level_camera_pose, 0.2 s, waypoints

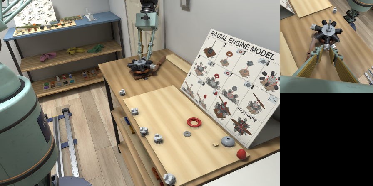R -15 490 1167, -15 85 -51, -96 0 29, 28. Camera 1353, -5 53 84, 100 9 0
R496623542485585449404500529028

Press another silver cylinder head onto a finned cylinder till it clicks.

R497622541485585450405500530026
